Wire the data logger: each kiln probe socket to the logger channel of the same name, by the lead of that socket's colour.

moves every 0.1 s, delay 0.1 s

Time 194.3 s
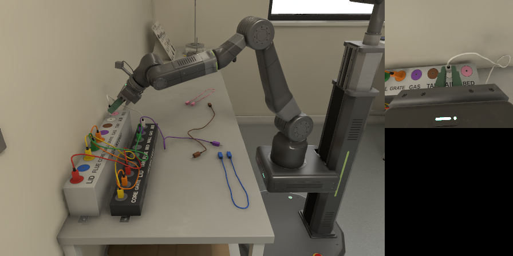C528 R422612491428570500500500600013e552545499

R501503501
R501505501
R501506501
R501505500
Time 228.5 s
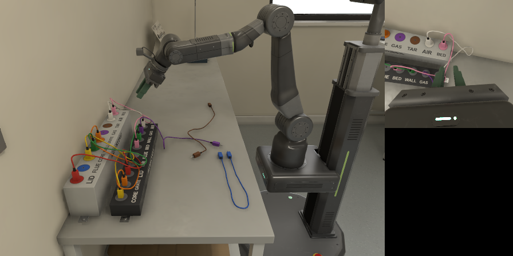C528 R447605511442581503476480595022e570535508

R528508518512488490500
R528507519512488491500
R528506519512488491500
R528507519512488490500
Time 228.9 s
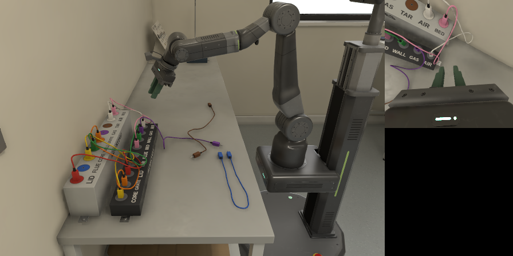C528 R459609519453588509456468584022e575534509

R528507519512489491500
R528507519512489491500
R528507519512488491500
R528506519512488491500
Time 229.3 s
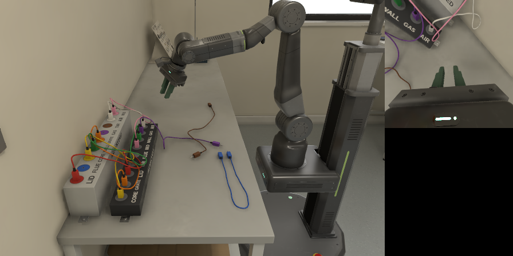C528 R471612528463591517438462568022e580533511

R528506519512489490500
R527506519512489490500
R527507519512488491500
R527507520512488491500
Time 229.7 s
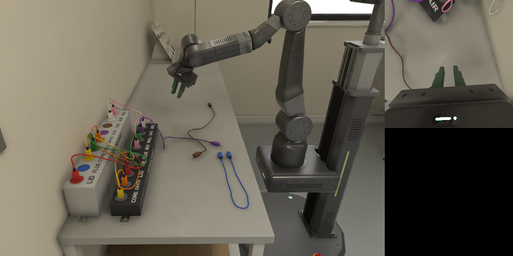C528 R482615536472592528422462549022e585532511

R527506520512488491500
R527506519512488491500
R527505519512488491500
R527505519513489491500
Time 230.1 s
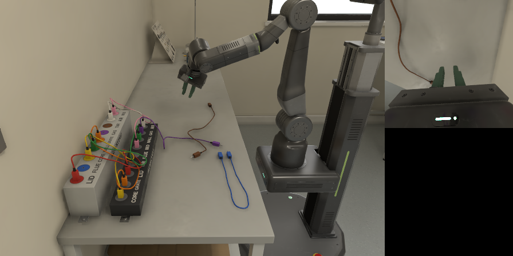C528 R494618544478589539410466526022e591531512

R527506519513489491500
R527506519512488490500
R526505520512488490500
R526505520512488491500
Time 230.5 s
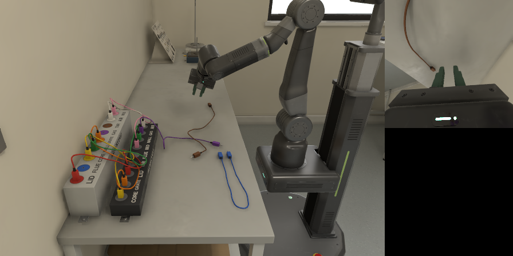C528 R506620553482584552403477504022e597530513

R526506519512489491500
R524508518512489491500
R523513517511489492500
R521520515508491494500
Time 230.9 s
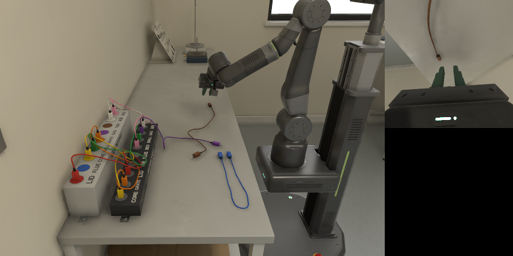C528 R516623561483575563402491484022e602530513

R518522512506495496500
R513518509503498498500
R508512505501499499500
R504505502
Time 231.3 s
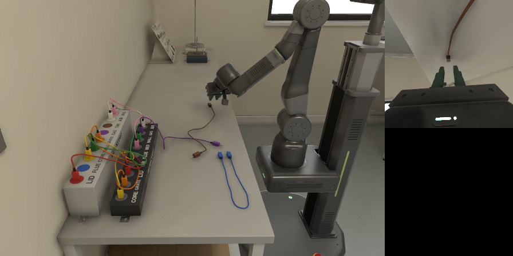C528 R524632566482571568403500475022e601530513

R501501500
hold
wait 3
R499500500
hold
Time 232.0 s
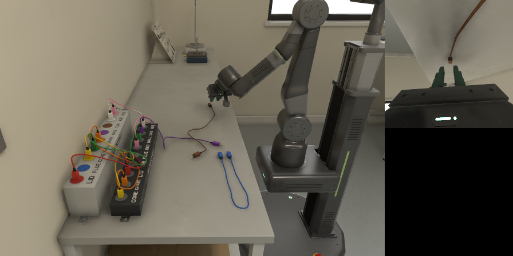C528 R525633567482571569403500474022e600530513

hold
hold
R497504507500501500500
R494509515
R490514522500502500500
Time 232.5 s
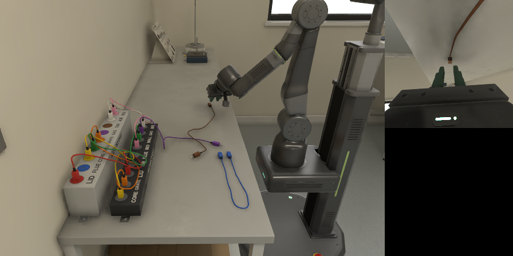C528 R524634568482571569403500475022e599530514

R489516526500503500500
R492517520
R496515510
R499511503
